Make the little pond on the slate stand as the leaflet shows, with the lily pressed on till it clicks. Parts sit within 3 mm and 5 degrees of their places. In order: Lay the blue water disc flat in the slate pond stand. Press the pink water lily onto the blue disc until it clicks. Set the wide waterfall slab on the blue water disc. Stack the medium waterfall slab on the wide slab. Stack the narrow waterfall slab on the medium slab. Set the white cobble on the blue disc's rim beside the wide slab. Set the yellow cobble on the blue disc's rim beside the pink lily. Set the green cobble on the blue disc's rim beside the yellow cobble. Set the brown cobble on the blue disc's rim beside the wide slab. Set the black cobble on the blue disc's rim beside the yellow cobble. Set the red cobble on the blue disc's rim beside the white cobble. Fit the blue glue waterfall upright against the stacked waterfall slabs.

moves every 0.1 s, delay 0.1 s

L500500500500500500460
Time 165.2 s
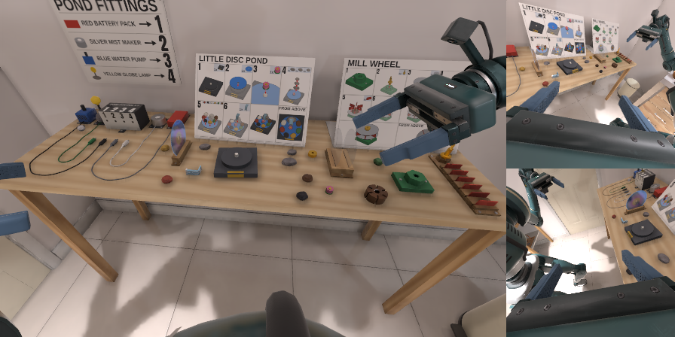C541 R548549322416554499506510599110e621563268 L433550295570537561567495426110e392591220

L500496502502500498460
L500489504504501495460
L500482506508502492460
L500476508511503489461
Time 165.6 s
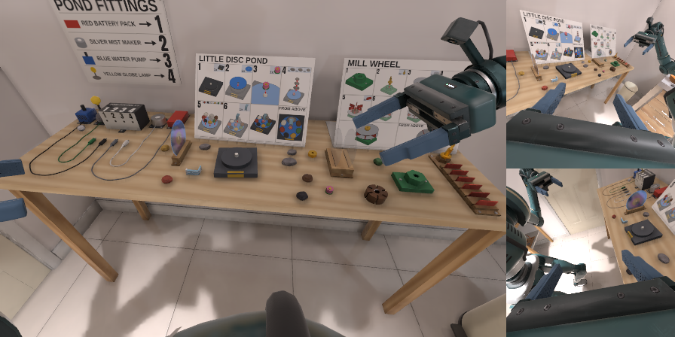C541 R548549322416554499506510599110e621563268 L433546296573531561566495425084e392592221

L500472509512504487500
L500471510512504486500
L500471510513503486500
L499470510513503486500
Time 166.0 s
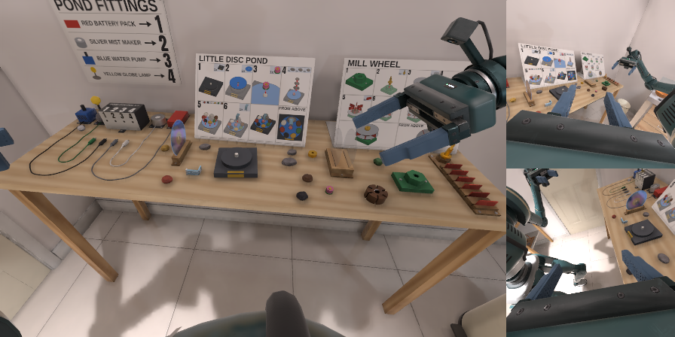C541 R548549322416554499506510599110e621563268 L433534300580504560560497420049e393595228

L499470509513503486500
L498471509513503486500
L498471509512503486500
L498471509512504486500
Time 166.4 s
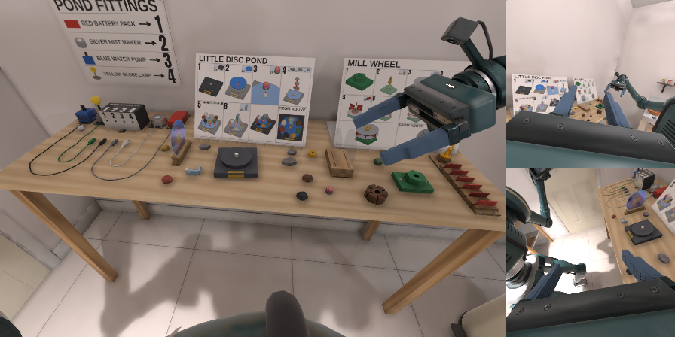C541 R548549322416554499506510599110e621563268 L432521304581476554556501417049e396599237

L497471511512503486500
L495472515511501485500
L493473521509499483500
L490475527507497482500
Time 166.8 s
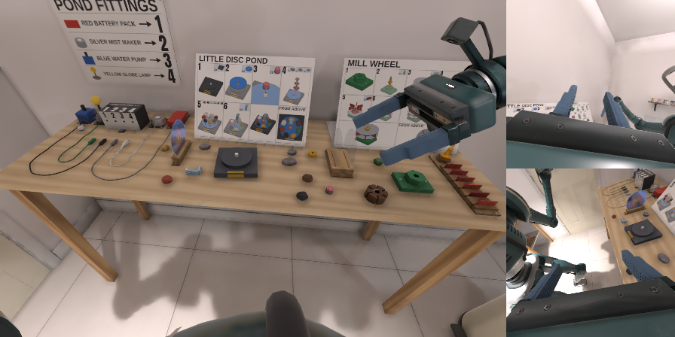C541 R548549322416554499506510599110e621563268 L431508310574450545553503415049e399601249

L488478533504496483500
L486482538501494483500
L484486541498492483500
L483490544495492483500
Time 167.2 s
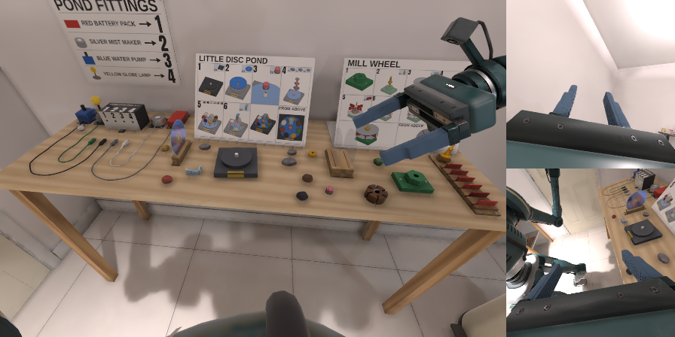C541 R548549322416554499506510599110e621563268 L425499325555431546558492419049e403601260

L483494547492491484500
L485498549490490486500
L489504549488490489500
L492509549486491492500
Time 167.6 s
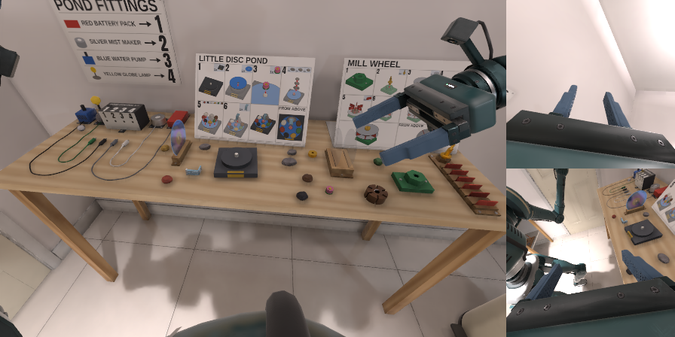C541 R548549322416554499506510599110e621563268 L419496346532427560564469429049e400596265

L496515546485492496500e441430483
L501521543483492499500e450421488
L505526539482493502500
L506528536481494504500
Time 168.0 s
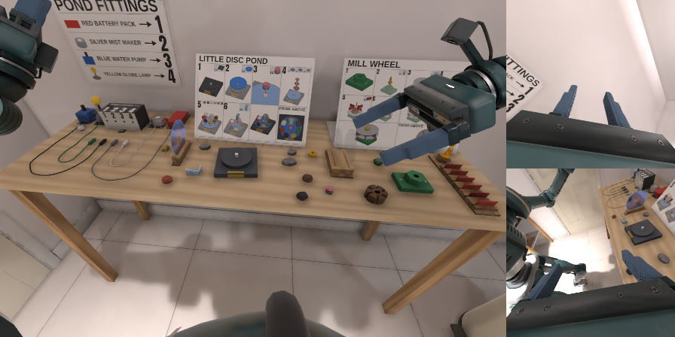C541 R548549322416554499506510599110e621563268 L419503365521441578568452445049e379571261

L505529533481494505500
L505530530481495506500
L507530527481497507500
L509530524481498507500
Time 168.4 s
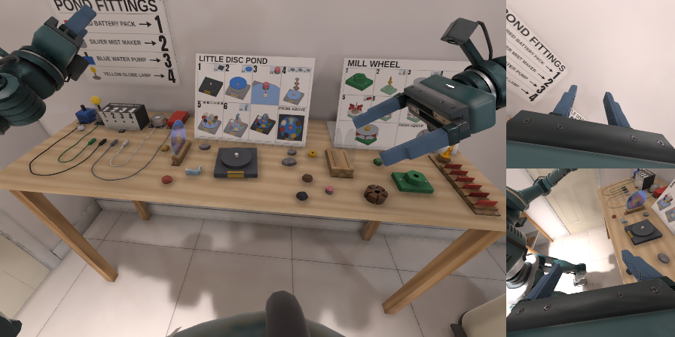C541 R548549322416554499506510599110e621563268 L423516380518467592576445465049e374553265

L509529521482498507500
L508529518483499508500
L507529514483500509500
L506528511483501509500
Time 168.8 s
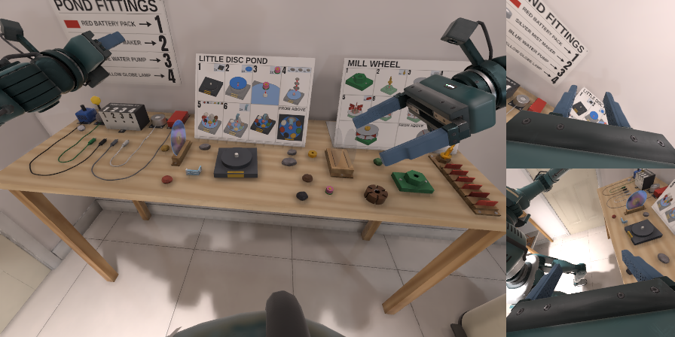C541 R548549322416554499506510599110e621563268 L427529389519494598583448481049e376548272

L507527508483501509500
L506527505483502510500
L504527502484503510500
L503526499485503510500
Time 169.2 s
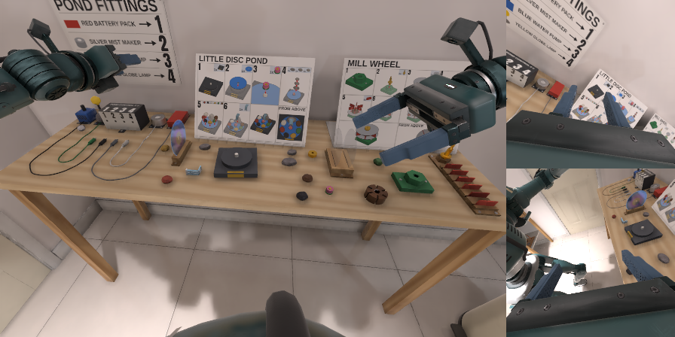C541 R548549322416554499506510599110e621563268 L429541392519522596590458491049e378544277

L503526496485504511500
L504525495484504511500
L503525495485504511500
L502525495485504511500
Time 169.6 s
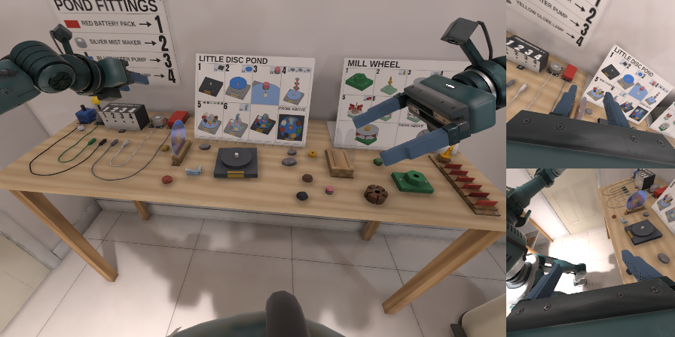C541 R548549322416554499506510599110e621563268 L431552390519546587596472494049e380542280

L502525494485504510500
L502525494485504510500
L502525494485505511500
L502525494485505511500
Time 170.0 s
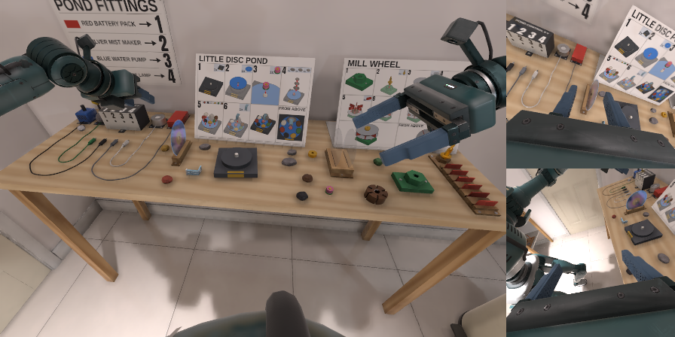C541 R548549322416554499506510599110e621563268 L431563388515567573599487492049e383542285

L502526496486504510500
L501529499489503508500
L501529504492502506500
L501525509
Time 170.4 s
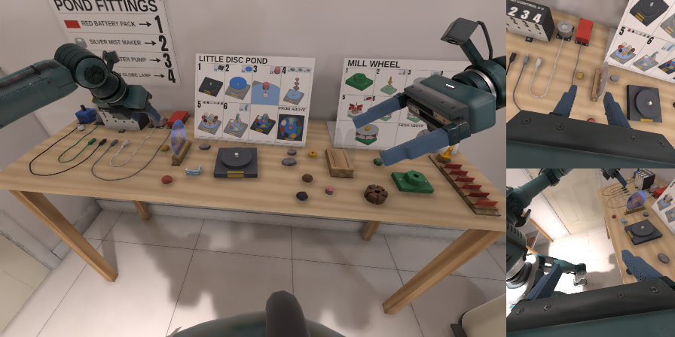C541 R548549322416554499506510599110e621563268 L432575387508581558599499488049e387542291

L501517510
L500508505
hold
hold
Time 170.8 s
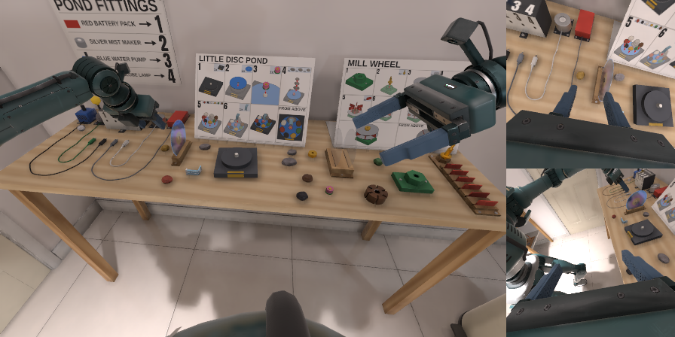C541 R548549322416554499506510599110e621563268 L432581390507582557599500487049e390544294

hold
hold
L511503501500500500474e505497506
L522507503
L524511506
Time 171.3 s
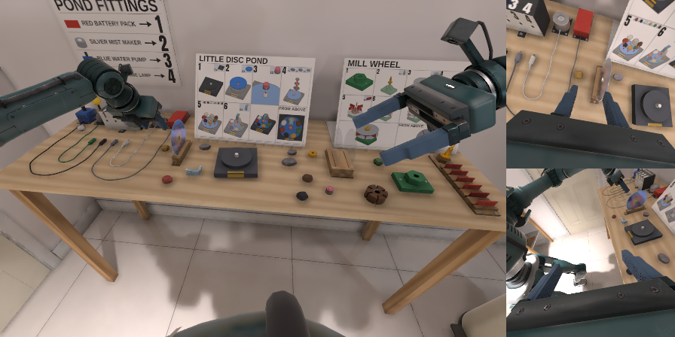C541 R548549322416554499506510599110e621563268 L435582390507582557599500487042e391544294

L518514507
L511514508
L506512508
L502507505
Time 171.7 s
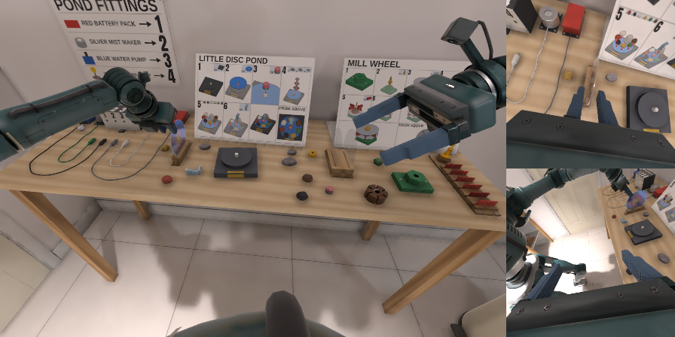C541 R548549322416554499506510599110e621563268 L442588393507582557599500487023e396546299

hold
hold
L500500500500500500476
hold
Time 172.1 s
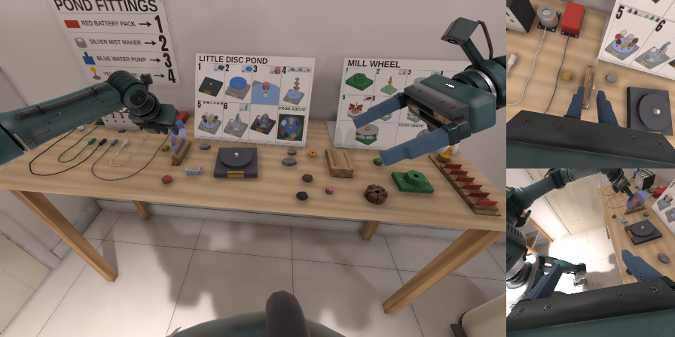C541 R548549322416554499506510599110e621563268 L443589394507582557599500487022e397546300

hold
hold
hold
hold
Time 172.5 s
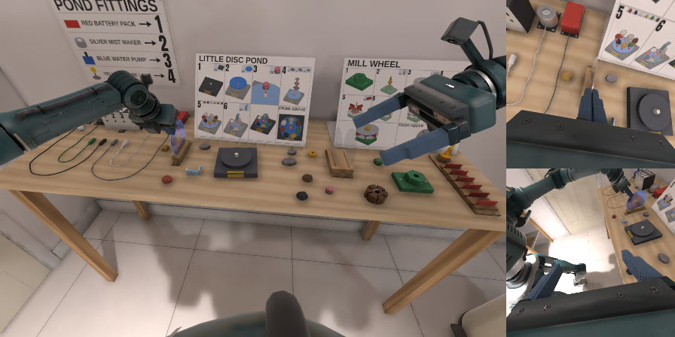C541 R548549322416554499506510599110e621563268 L443589394507582557599500487001e397546300

L500491500
L500482500
L500476500
L501477499500499499500
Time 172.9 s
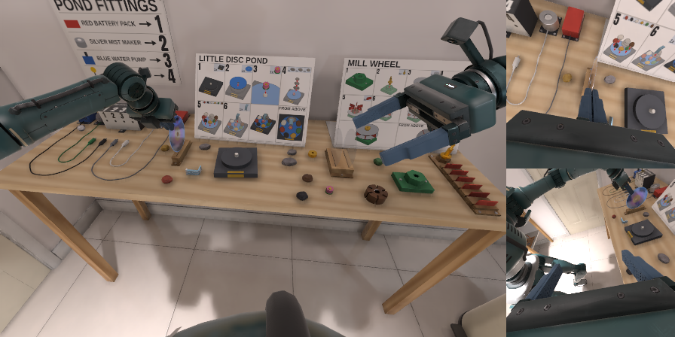C541 R548549322416554499506510599110e621563268 L443584394507582557599500487000e397545300

L505480499501498495500
L508486497501497490500
L511494496501495485500
L513502496501494483500
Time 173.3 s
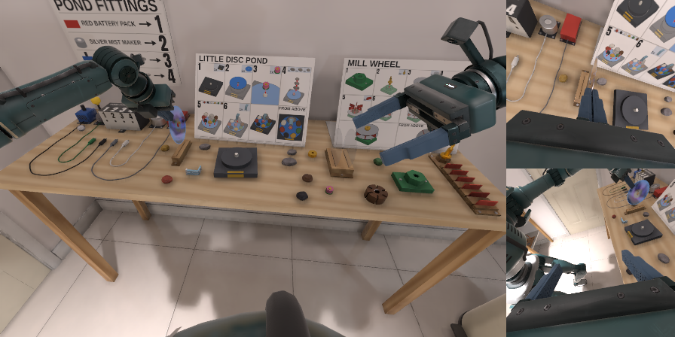C541 R548549322416554499506510599110e621563268 L445576393514580558599490491000e396543299

L514505496502494482500
L513505495502494482500
L513504495502494482500
L513504495502494483500
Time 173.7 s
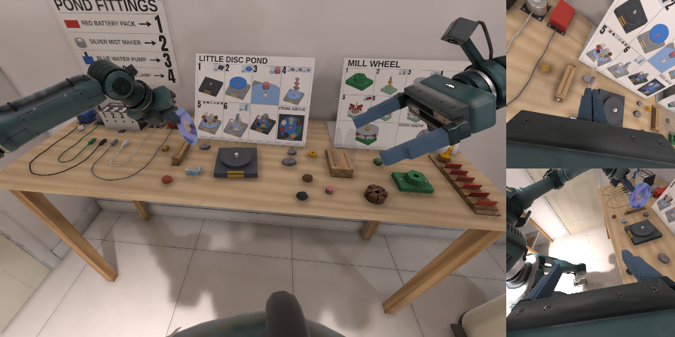C541 R548549322416554499506510599110e621563268 L451578391529573561593463500000e393547296

L513504495502494483500e493506492
L513504496502495483500
L513504495502495482500
L512504495502494482500
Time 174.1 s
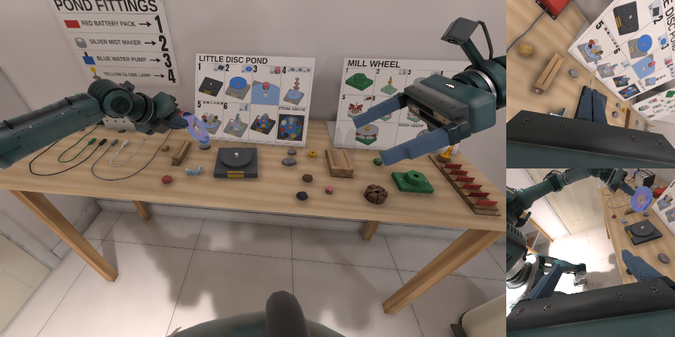C541 R548549322416554499506510599110e621563268 L457580389542563566580440506000e390550292

L512504495502494483500
L513504495502494483500
L515505495501495482500
L516506494501495482500
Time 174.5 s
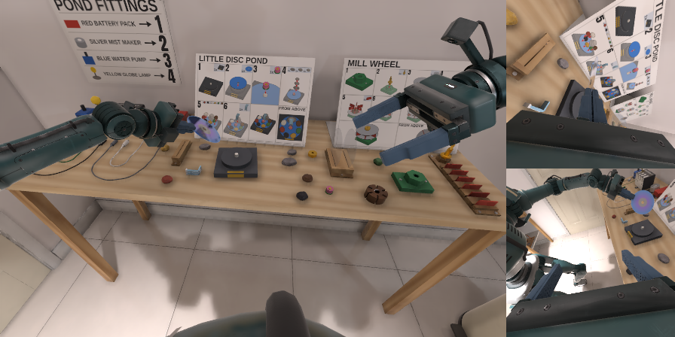C541 R548549322416554499506510599110e621563268 L462582386550549572560421511000e387555288

L520508491502494483500
L524510489502494483500
L529513487502495482500
L532515485502495482500
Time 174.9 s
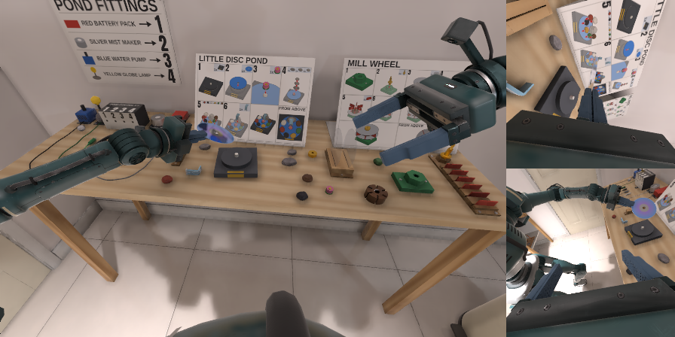C541 R548549322416554499506510599110e621563268 L472585382555533577536408514000e389565285

L532518485501495484500
L529521486501495485500
L518522490501496490500
L507522495501498496500
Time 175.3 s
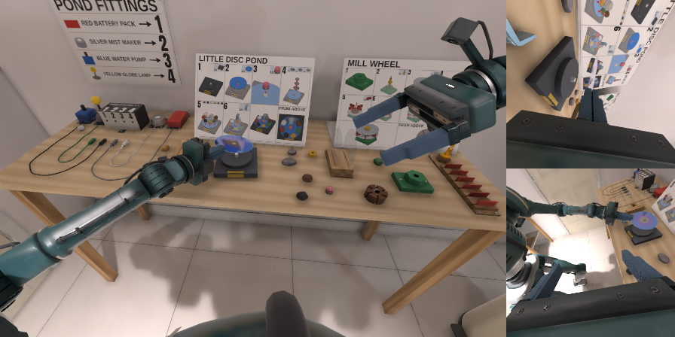C541 R548549322416554499506510599110e621563268 L484593376555518581511402514000e399587279

L502514499501499499500
hold
hold
hold
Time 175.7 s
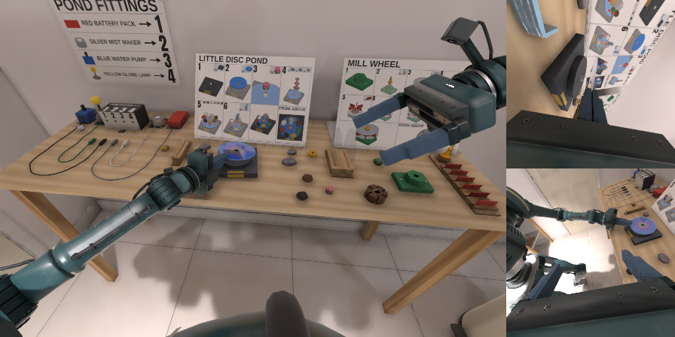C541 R548549322416554499506510599110e621563268 L485597375554516582509401513000e404594275

hold
L499504502
L499508504
L499509503
L499507501
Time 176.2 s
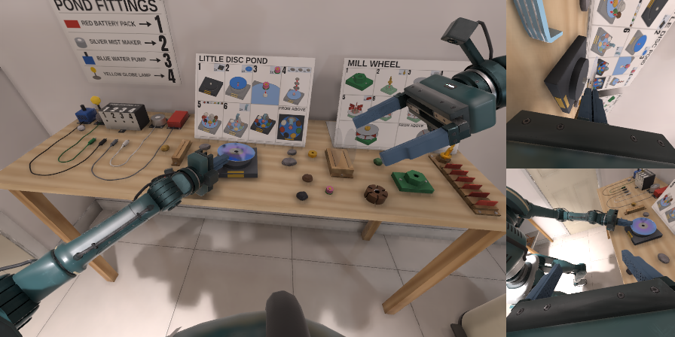C541 R548549322416554499506510599110e621563268 L485600376554516582509401513000e404595275

L500507500
L501506500500500500533
L500504500
hold
